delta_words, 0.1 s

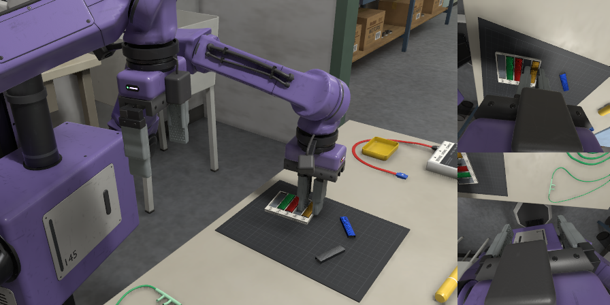R -98 296 558, 0 100 0, -39 0 -92, 94. L 145 480 685, 0 100 0, 86 0 -51, 16. Base. Camera 500, -1 48 88, 100 1 0

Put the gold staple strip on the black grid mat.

R right 0 L right 0 close 3
